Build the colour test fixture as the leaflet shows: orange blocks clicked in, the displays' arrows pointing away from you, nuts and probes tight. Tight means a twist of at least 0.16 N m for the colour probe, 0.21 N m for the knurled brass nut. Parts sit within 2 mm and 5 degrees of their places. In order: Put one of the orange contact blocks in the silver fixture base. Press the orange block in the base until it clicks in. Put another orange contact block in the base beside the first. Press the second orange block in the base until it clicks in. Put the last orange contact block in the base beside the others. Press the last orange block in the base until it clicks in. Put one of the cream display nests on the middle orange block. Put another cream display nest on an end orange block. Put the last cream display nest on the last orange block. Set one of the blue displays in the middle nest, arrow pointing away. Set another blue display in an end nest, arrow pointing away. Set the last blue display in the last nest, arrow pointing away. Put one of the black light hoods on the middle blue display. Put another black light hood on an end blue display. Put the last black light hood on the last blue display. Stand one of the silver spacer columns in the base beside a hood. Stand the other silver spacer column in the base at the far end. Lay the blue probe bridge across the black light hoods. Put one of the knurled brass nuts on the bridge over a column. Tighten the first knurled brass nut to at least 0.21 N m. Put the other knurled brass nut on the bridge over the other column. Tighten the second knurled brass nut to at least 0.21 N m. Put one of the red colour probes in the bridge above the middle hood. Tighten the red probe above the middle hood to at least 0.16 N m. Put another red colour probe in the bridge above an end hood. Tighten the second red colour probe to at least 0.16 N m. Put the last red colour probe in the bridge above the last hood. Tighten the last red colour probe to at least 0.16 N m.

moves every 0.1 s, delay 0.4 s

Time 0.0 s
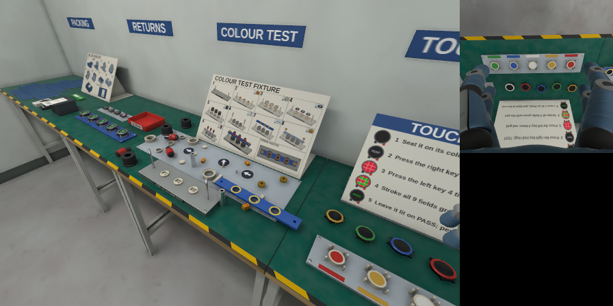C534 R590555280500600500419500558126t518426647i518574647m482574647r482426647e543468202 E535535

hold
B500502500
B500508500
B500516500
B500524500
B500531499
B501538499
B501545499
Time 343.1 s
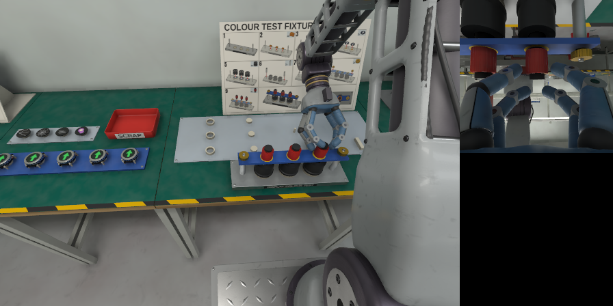C551 R566600342506553416600501508042t518472647i518530647m482521645r482479645e555496331 E496551

R499499498506473502500m500501500
R499499498507468502500
R499500498508466503500
R500499498508464505500
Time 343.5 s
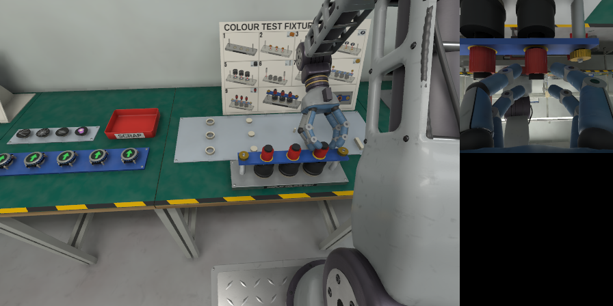C551 R566600342510554416599501512039t518473647i518527647m482526646r482474646e554496331 E496551

R501499498507462507500
R501500499506460508500
R502500499505459508500
R502499500504457509500
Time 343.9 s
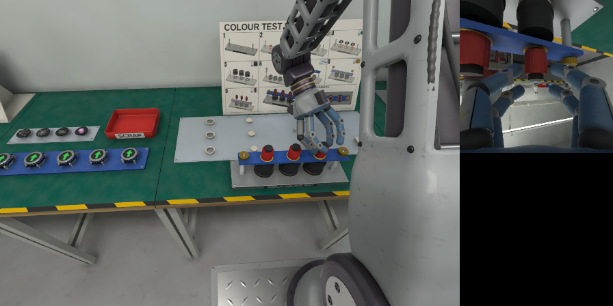C551 R567600341542563434584501554039t518473647i518527647m482527647r482473646e544488322 E496551

R502499500503456511500
R502500501501456511500
R502500502498455511500
R502500503496454511500
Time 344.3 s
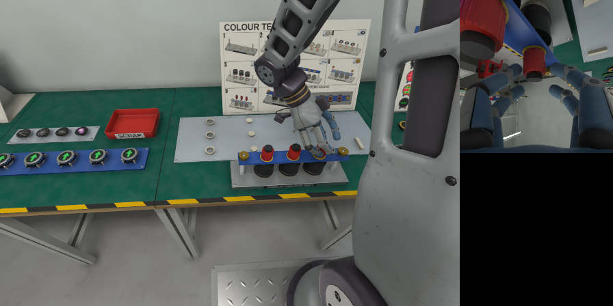C551 R569600342563574478531502595038t518473647i518527647m482527647r482473646e538474301 E496551

R501500502496459509500
R500500503495466507500
R500500504495471506500
R500500503495475505500
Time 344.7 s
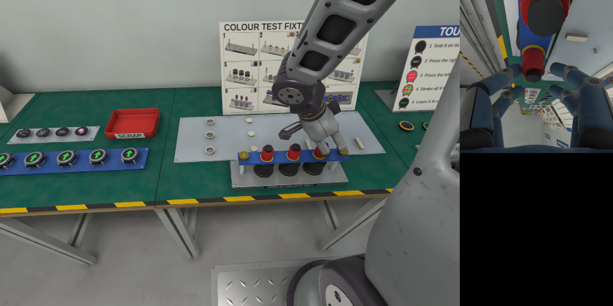C551 R569601344553583514472502596039t518473647i518527647m482527647r482473646e543467286 E496551

R499500501496480503500
R499500500497485502500
R499501500497487501500
R500501500497487501500
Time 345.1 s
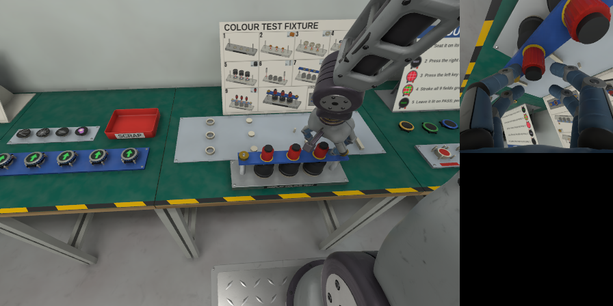C551 R568601346530590531426501567038t518473647i518527647m482527647r482473646e548464276 E496551

R499501500497487501500
R499501500497487501500
R499501501497487502500
R499500501497485501500
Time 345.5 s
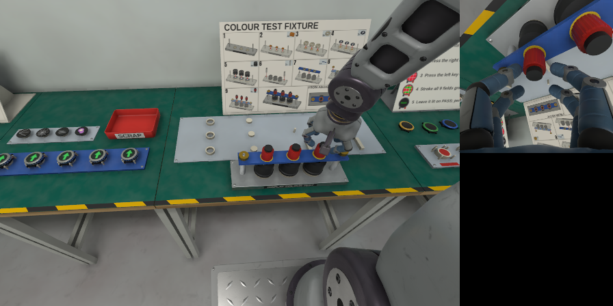C551 R568601346518593532411501546038t518473647i518527647m482527647r482473646e550464274 E496551

R498500501496483501500
R498501501496482501500
R498501501496482501500
R497500501496481500500
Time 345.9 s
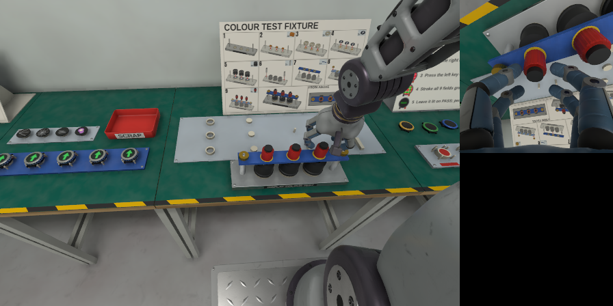C551 R567601346510594531404501529038t518473647i518527647m482527647r482473646e552464274 E496551

R496500501494473499500
R495501500491464498500
R495501500490461497500
R495501499492462496500
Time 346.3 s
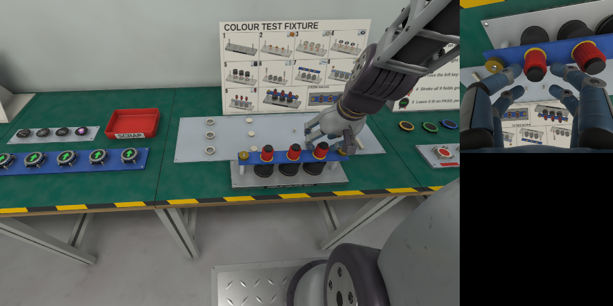C551 R566602346500596527400500500038t518473647i518527647m482527647r482473646e553464276 E496551

R496502498493464495500
R496501498494466494500
R496501497495468494500
R497501497496472494500
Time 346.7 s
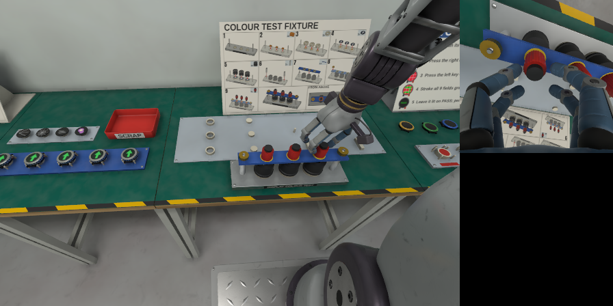C551 R564602346493599514410500456038t518473647i518527647m482527647r482473646e554465280 E496551

R498501498497483496500
R499500500499494499500
R500500500500499500500
hold
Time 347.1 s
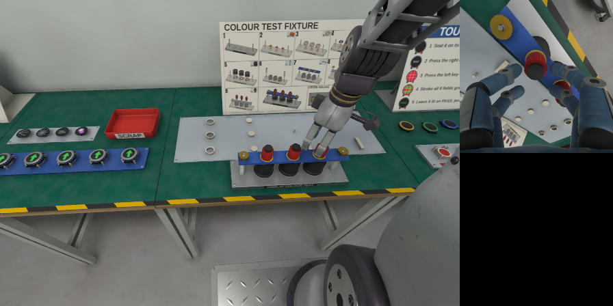C551 R562603344498600501449500414038t518473647i518527647m482527647r482473646e553467285 E496551

Rt500502500i500498500m500499500r500501500
R501500500t500506500i500495500m500495500r500505500
R502500500i500495500
Rt500506500i500495500m500495500r500505500
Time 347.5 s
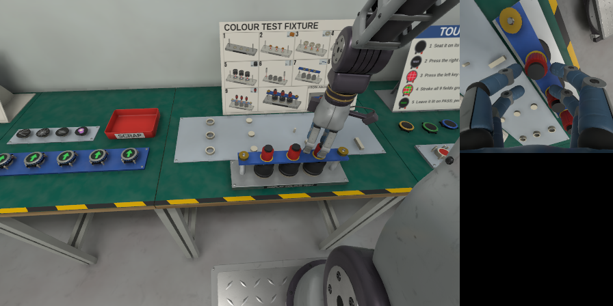C551 R562603344500600499458500409038t518473647i518527647m482527647r482473646e553467285 E496551

R501500500500503500500i500495500m500495500r500505500
R502500502500521500500t500504498i500495498m500496499r500504499
R504500505500542500500t500507497i500490496m500492497r500508497
R506501505500553500500t500510496i500486495m500490496r500510496
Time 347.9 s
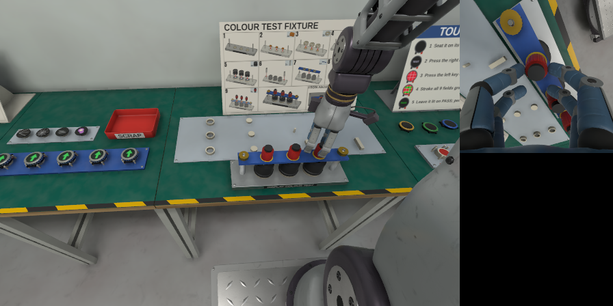C551 R563603344500600499458500409030t518478647i518523647m482523647r482477646e553467285 E496551

R507500504501555500500i500487496
R508500503500555500500t500511497i500486496m500494498r500506498
R508500502500555500500
R508500500500556500500
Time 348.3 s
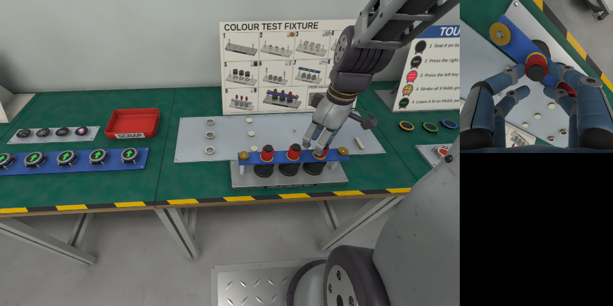C551 R564603346500600499424500434027t518479647i518522646m482517645r482484645e553467286 E496551

R508500498500556500500
R508500497500555500500t501509497i500487496m500501501r500499501
R507500495500555499500i500489496m500502501r500497501
R505500494500555499500t500508497i500490497m500503501
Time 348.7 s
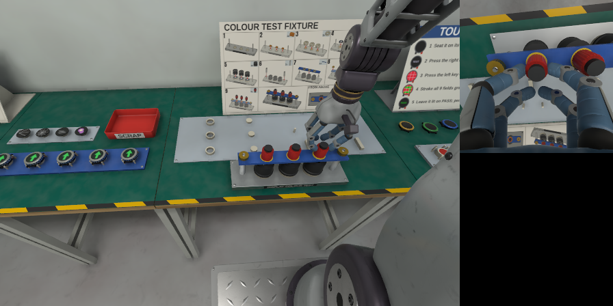C551 R568603347500600500403500522026t518480647i518522646m482509642r482491642e555468287 E496551

R504500493501555500500t500507497m500503501r500497501
R503500492501556500500t500507498
R501500492500556500500t500509497i500488497m500499500r500501500
R499500492500555500500t500510497i500486496m500497499r500503499
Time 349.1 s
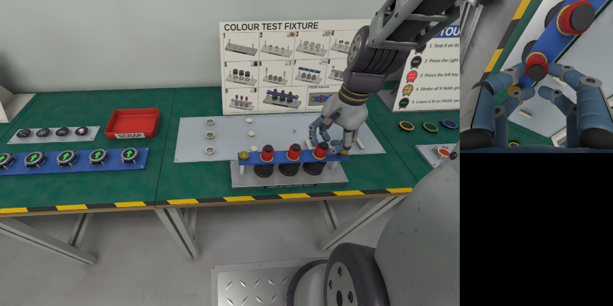C551 R570603345500600499442501582026t519480647i518522646m482510643r482490643e556467286 E496551

R498500493500555500500t500511497
R496500493500555500500
R495500494500556500500t500511497i500488496
R493500496501556500500t500510497i500490497m500501501r500499501
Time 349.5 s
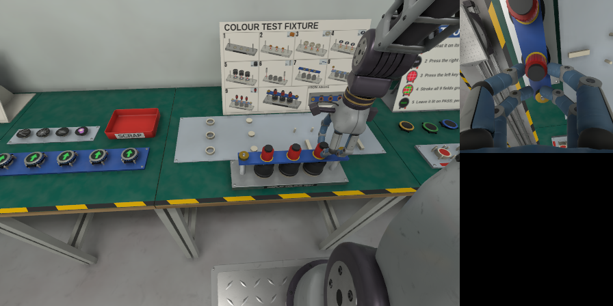C551 R571603341500600499522500598026t519479647i518521646m482512644r482488643e556467284 E496551

R492500497501555500500t500508497i500492497m500503501r500497501
R492500499500555500500t500507498i500493498m500505502r500495502
R492500500500556500500t500506498i500495499m500505502r500495502
R492500502500556500500t500507498i500493498m500503501r500497501
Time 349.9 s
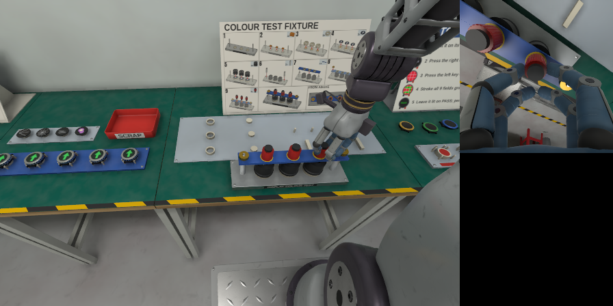C551 R569603338500600499587500549026t519479647i518521646m482510643r482490643e555466282 E496551

R493500504500555500500t500509497i500492497m500499499r500501499
R494501505500555500500t500510497i500491497
R495500506500555500500t500508498i500492498
R496500507500554500500t500503499i500497499m500500501r500500501
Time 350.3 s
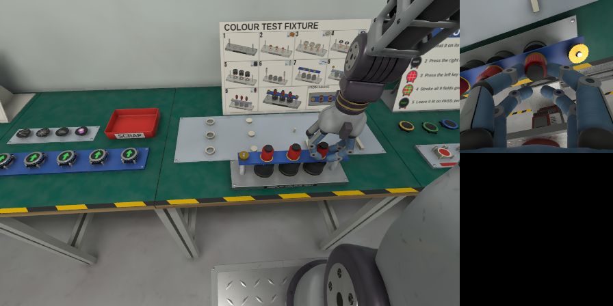C551 R565603338500600500595500469027t518478647i518521647m482514645r482486645e554466281 E496551

R498500507500547500500t500499500i500501500m500502501r500498501
R500500502500510500500
R502500495500467500500t500499500i500501500m500503500r500497500
R504500492500446500500t500499500i500501500
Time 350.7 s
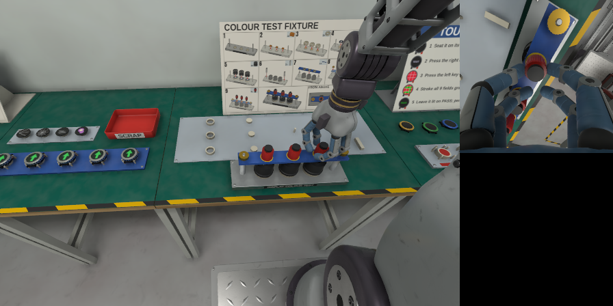C551 R563603340500600500541500409027t518478647i518521647m482513644r482487644e553466282 E496551

R505500493500441500500t500497500i500503500m500504500r500496500
R506500494500440500500t500496500m500504501r500496501
R508500496500440500500m500504501r500496501
R509500498499441500500t500500499m500505501r500495501
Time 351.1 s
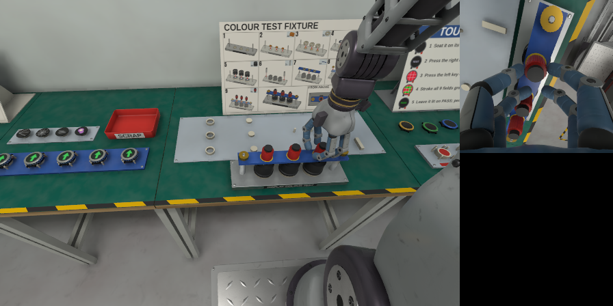C551 R563603340500600500547500412031t518476647i518523647m482515645r482485645e553466283 E496551

R509500499499441499500m500505501r500495501
R508500502500441500500
R508500504500441500500m500503501r500497501
R507500505500441500500
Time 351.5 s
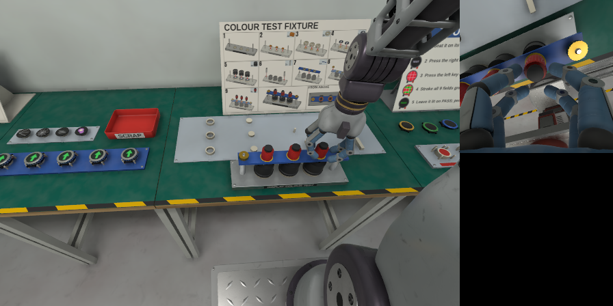C551 R566603338500600500598500482037t518473647i518525647m482520645r482480645e553466281 E496551

R506500507500440500500
R504500508500440500500m500501500
R502500509500441500500
R500500509500441500500
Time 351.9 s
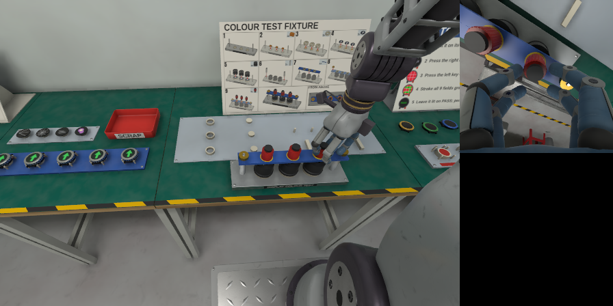C551 R570603339500600500576500565036t518474646i518526647m482524646r482476646e555466282 E496551

R499500509500441500500
R497500508500441500500
R494501507499441499500
R493500506500441499500
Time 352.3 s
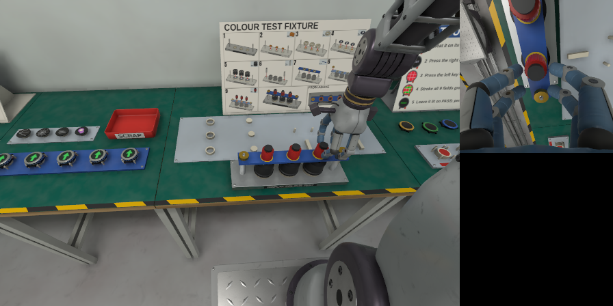C551 R571603343500600500486500599036t518474646i518526647m482525647r482475647e556467285 E496551

R492500504500441500500
R492500502499440500500
R491500500499440500500
R491500498500441500500
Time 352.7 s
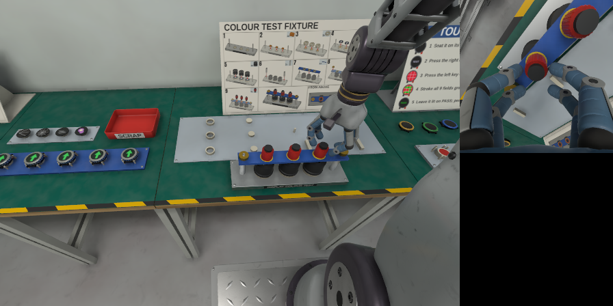C551 R569603346501600500420501560036t518474646i518526647m482525647r482475647e555467287 E496551

R492500496500441500500t500501500i500498500m500499500r500501500
R493500495500441500500t500504500i500495500m500495500r500505500
R494500494500444500500i500495500
R496500495499463500500t500504500i500495500m500495500
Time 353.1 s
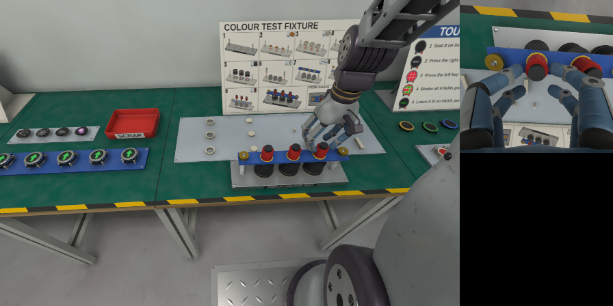C551 R566603347501600499403500475036t518474646i518526647m482525647r482475647e554468287 E496551

R499500498500486500500t501500500i500498499m500499500r500501500
Rt500504499i500493498m500495498r500505498
Rt500508498i500488496m500490497r500510497
R500500501500503500500t500510497i500486496m500488496r500512496
